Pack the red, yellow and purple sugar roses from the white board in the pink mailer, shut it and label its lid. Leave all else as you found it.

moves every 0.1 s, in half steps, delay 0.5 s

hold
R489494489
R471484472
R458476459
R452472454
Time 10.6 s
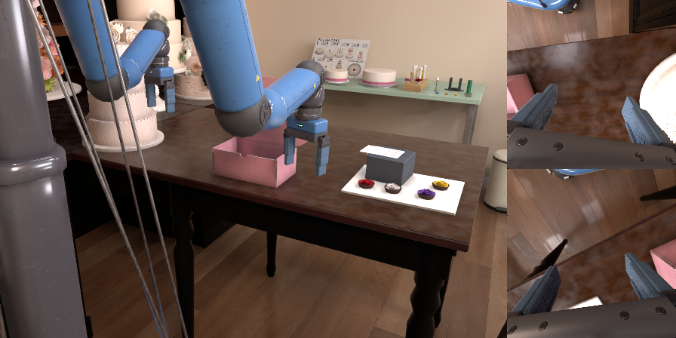C521 R533603521500600500431500572094e496549450 L427585602500600500430500572094e411551528

R454476457 L499498498
R462480464
R477488477
R491496492
hold
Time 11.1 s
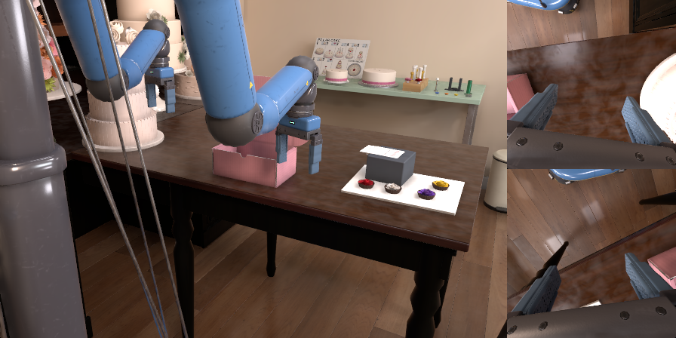C521 R527600515500600500431500572094e492552445 L427585603500600500430500572094e411551528

R500500500
hold
B502499504
B506495513
B513491526
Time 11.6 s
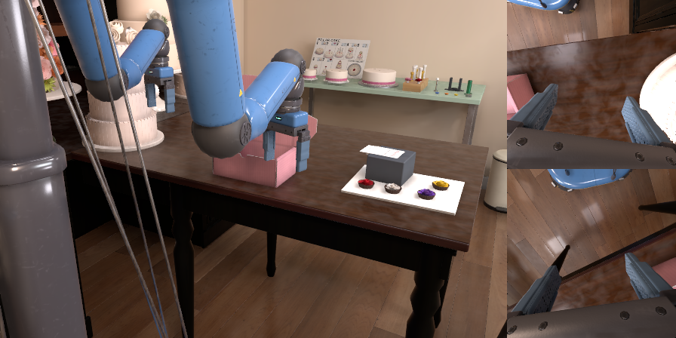C521 R520596508500600500431500572094e487554437 L427585602500600500430500572094e411551528

B520486539
B526483550
B530480559
B533479565
B535478569
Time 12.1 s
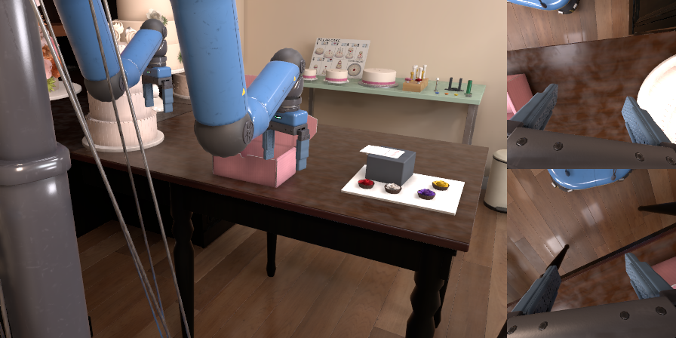C521 R520596510500600500429500570094e489554438 L424585602500600500429500570094e411551528

B536478571
B535478570
B533479566
B529481559
B525484550
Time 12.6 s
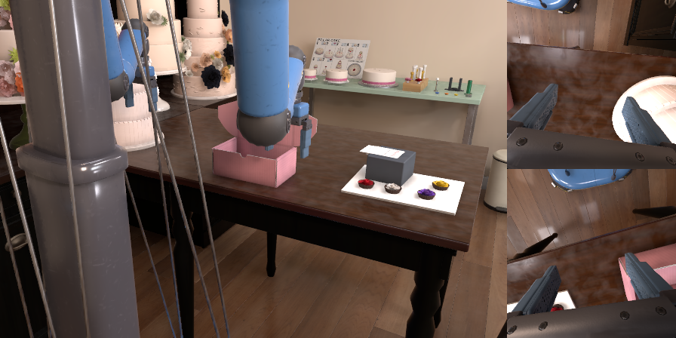C521 R522596533500600500415500553094e505554454 L409585603500600500415500553094e411551527

B519487540
B514491528
B507495515
hold
hold
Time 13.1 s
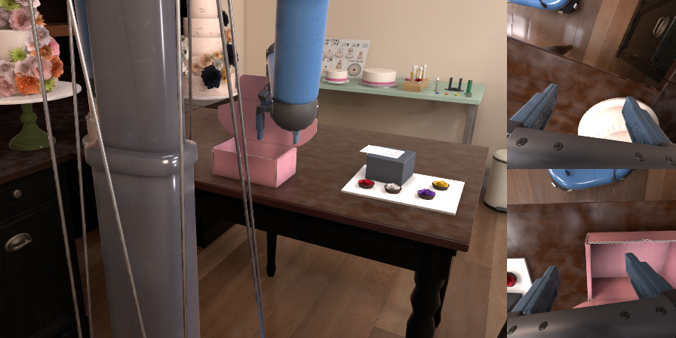C521 R517596560500600500405500531094e521554480 L391585599500600500405500531094e412551526

hold
hold
hold
hold
R535510493500492500496 L532494506504518499495
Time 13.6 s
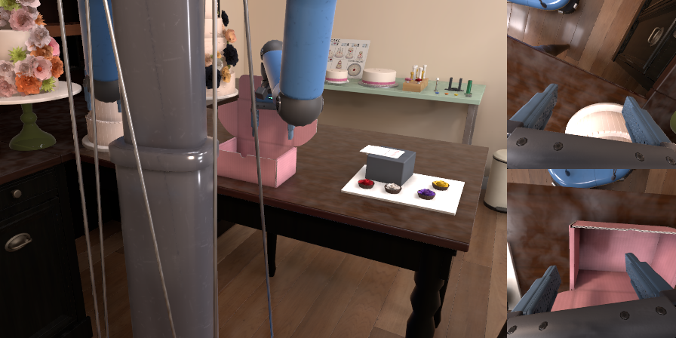C521 R514596567500600500403500524094e525554489 L386585597500600500403500524094e412551526

R569518482500486500492 L566488510508538501488
R587522476500482500500 L588484513511550501500
R593522476500480500488 L602482515513556500481
R594524478500480500500 L605482518512558499500
R593524479502480499495 L603484516512560499492
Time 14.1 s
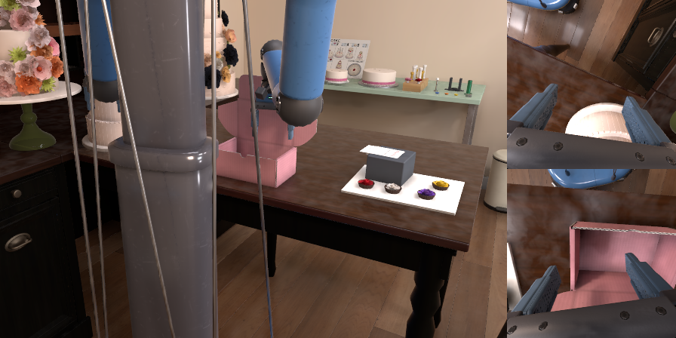C521 R515596567500600500403500523094e525554489 L386585597500600500403500525094e412551526

R593524479502480499500 L602484517512560499500
R593524479499480498496 L603484516509558498493
R593524476499482498500 L606482517509558498500
R594524478502482499496 L606482517510560497493
R594524478502480499500 L605484515509560498500
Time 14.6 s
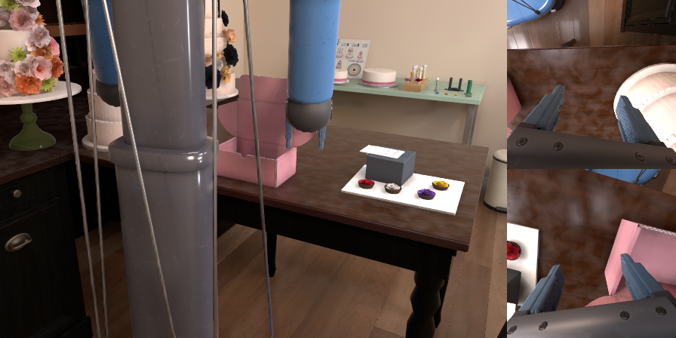C521 R540603560499600500400499505077e529556483 L412580602502599510428495569069e419552522

R593524479499480498497 L605484515509560498493
R579522482499482498500 L605482515509558498500
R563516484500486497500 L604482513507558499494
R537508492 L598484513509556498500
L590484512509552498496
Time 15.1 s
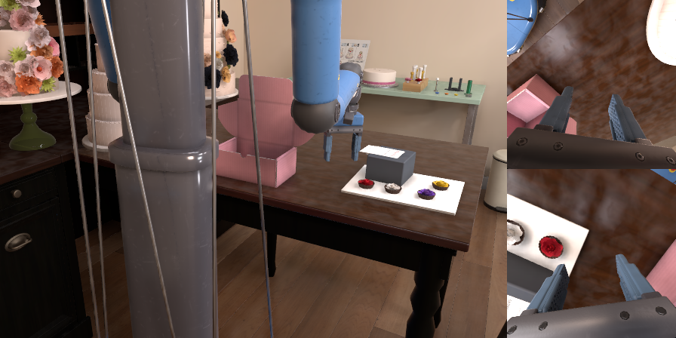C521 R565610554499600500401499487069e533556481 L441576606511598516476487596053e426552524

R500498500500500500500 L573486509507542499500
R497498500 L558490506506532498500
L531494504503518498500
L508498501
hold
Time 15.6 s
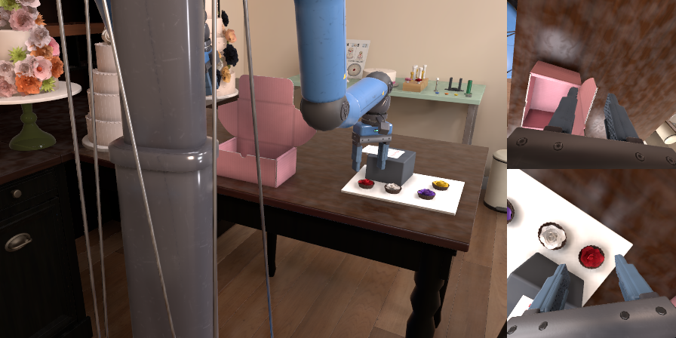C521 R582614551500600500403500475066e538555484 L469572610520597515530479593036e434548531

hold
hold
hold
hold
L499498498
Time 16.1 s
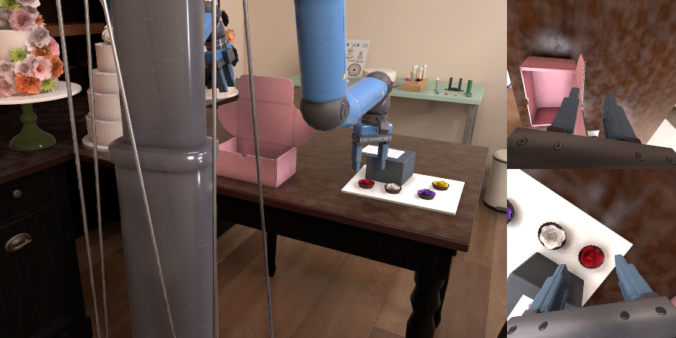C521 R581614551500600500403500475066e538555484 L480570611524596514548476585036e439546535

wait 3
R500504500500516500500
R501508502500530500497
R501510502500536500500
R501510502500538500500
R501510502500538500500
R501510502500536500496
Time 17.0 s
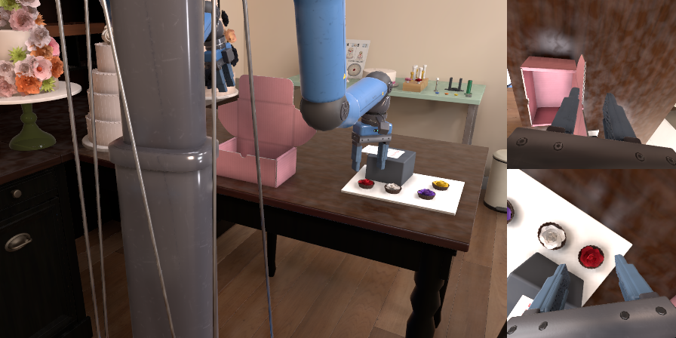C521 R581614551500600500403500475066e538555484 L479570611524596514548476585036e439546535

R501510502500536500500
R501512502500536500500
R500520503500536500500
R500526503500532500497
R500534500500520500496
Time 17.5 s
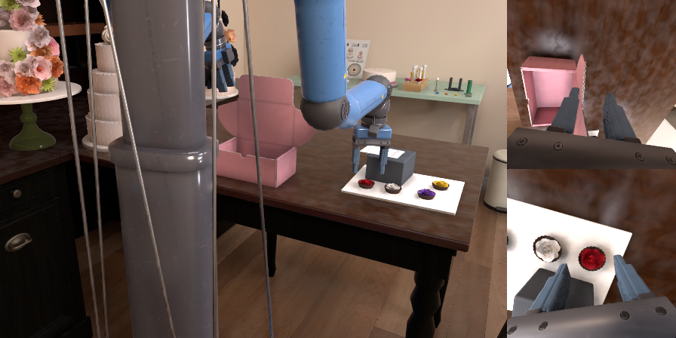C521 R582617551500600500400500508063e538555484 L479570611524596514548476585036e439546535

R500538500
R500524500
hold
R499500498
R499500498500500500497
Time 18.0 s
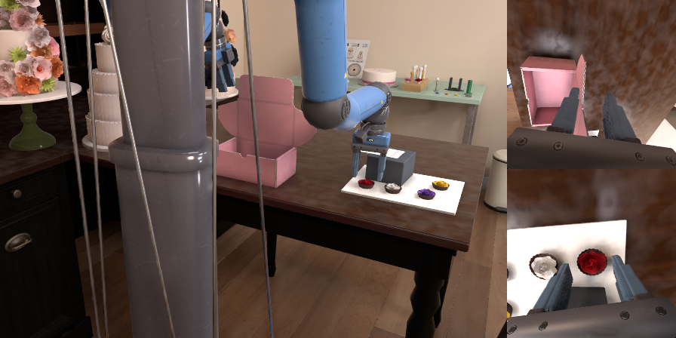C521 R582622552500600500408500540059e539555485 L479570611524596514548476585036e439546535

R500500500500500500496
hold
R500498500500500500497
hold
R499500498500500500497
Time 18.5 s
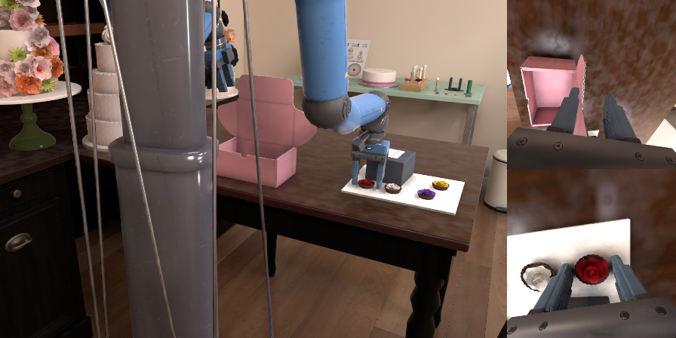C521 R582627552500600500410500543058e539554486 L479570611524596514548476585036e439546535

hold
R500500500500500500497
hold
hold
hold
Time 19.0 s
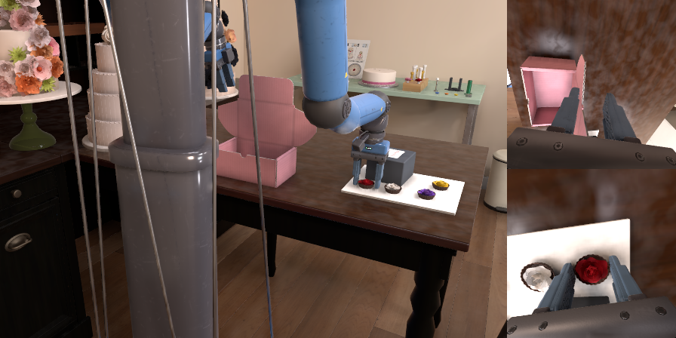C521 R582627552500600500410500543051e539554486 L479570611524596514548476585036e439546535

hold
R494462499500498500500
R484426499500494500500
R456424499500486500500
R423438499500478500500
R403454499500474500500
R397466501500472500500
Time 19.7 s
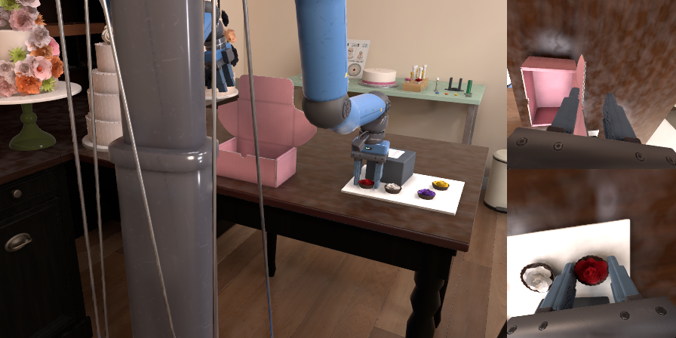C521 R582626552500600500410500543047e539554486 L479570611524596514548476585036e439546535

R395474508500470500500
R397478517498468501500
R396484525500468503500
R398490535500468503500
R402494543498470501500
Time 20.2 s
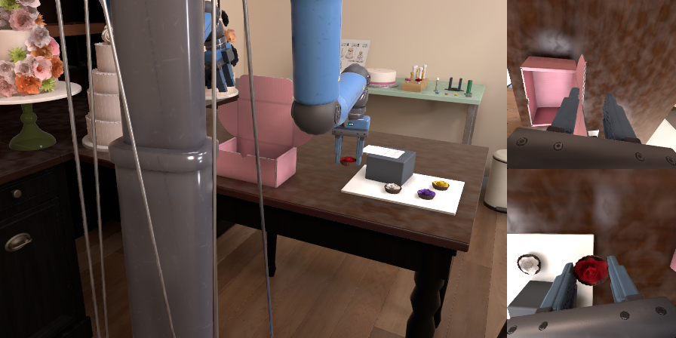C521 R564609552500600500404500527047e533556479 L479570611524596514548476585036e439546535

R402498550500470500500
R403500555501470502500
R403500555501470502500
R405500553501470502500
R406500555501470502500
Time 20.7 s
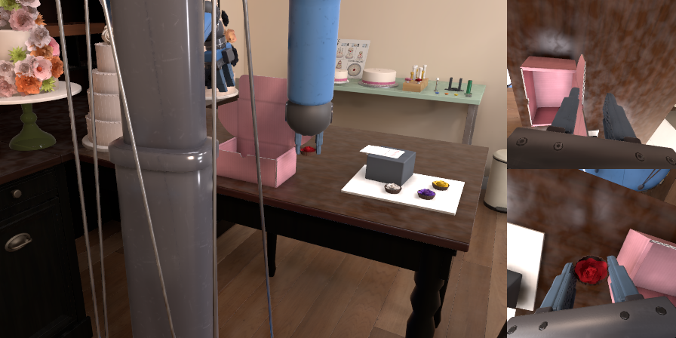C521 R537605558500600500400500498047e529556478 L479570611524596514548476585036e439546535

R406500555498470501500
R408500554498470501500
R417500546501474502500
R431500538501478502500
R462500522501488502500
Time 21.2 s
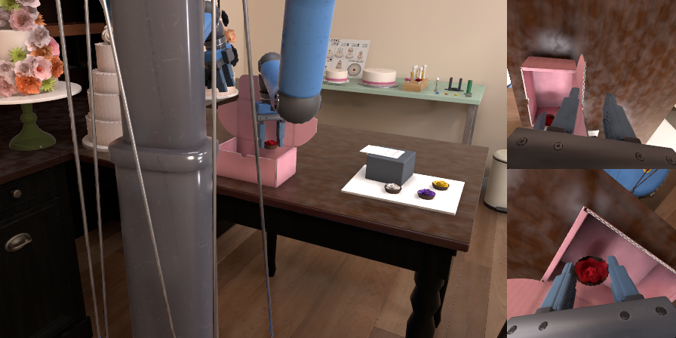C521 R511605573500600500405501470047e524554492 L479570611524596514548476585036e439546535

R488498507501496502500
hold
hold
hold
hold
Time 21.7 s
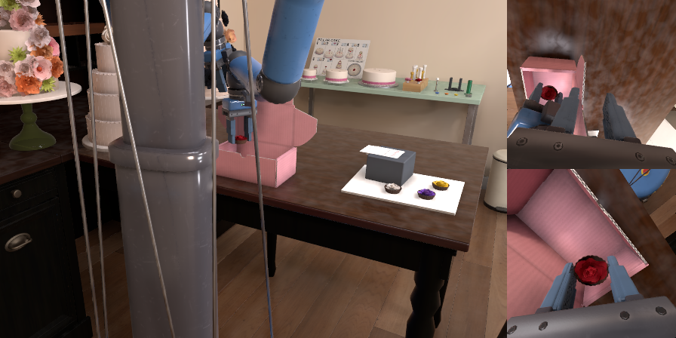C521 R489605585500600500415500448047e515546509 L479570611524596514548476585036e439546535

R502528499
R502556499
R502568499 L500500500
R500564500
R502560499
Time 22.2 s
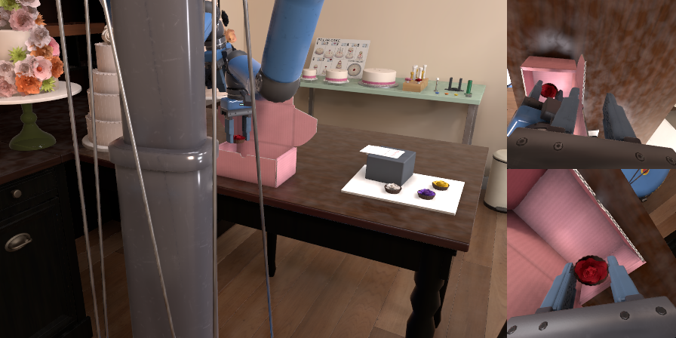C521 R489605585500600500415500448047e514546510 L479570611524596514548476585036e439546535

R500552500
R500538500
R500524500502500499514
hold
R499502498
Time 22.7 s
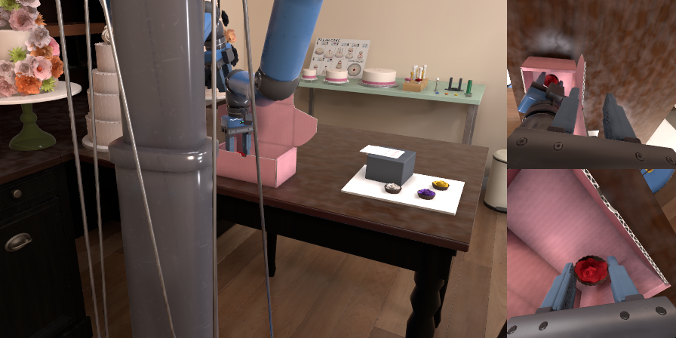C521 R489620585500600500415500448047e514545511 L479570611524596514548476585036e439546535

hold
hold
hold
hold
hold
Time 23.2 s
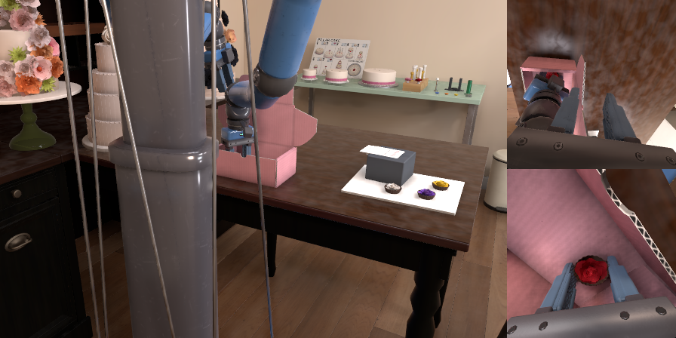C521 R489628585500600500415500448053e513544513 L479570611524596514548476585036e439546535

R502460499
R502420499
R511404494
R523406484
R552430470
R579462454500500497503
R592486446
R595496447500500497500
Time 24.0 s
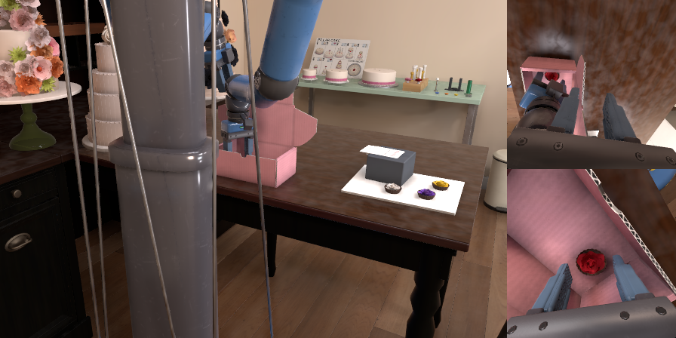C521 R489619585500600500415500448061e514545510 L479570611524596514548476585036e439546535

R596500444500500497500
R594500445502500496500
R594500445
R594500445500500497500
R595500447500500497500
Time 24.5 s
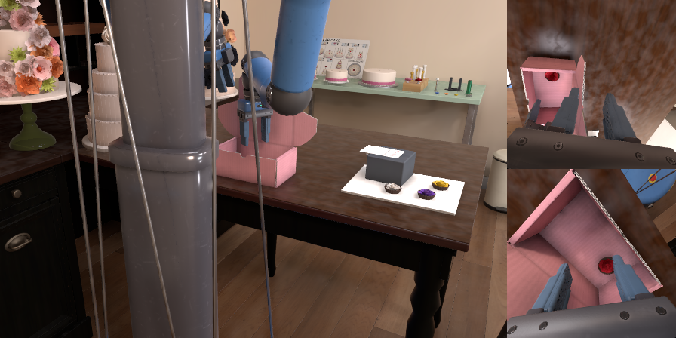C521 R504604576501600501415501448061e521552498 L479570611524596514548476585036e439546535

R596500451502500496503
R600498456
R602496462502500496500
R604494471
R605492479502500496500
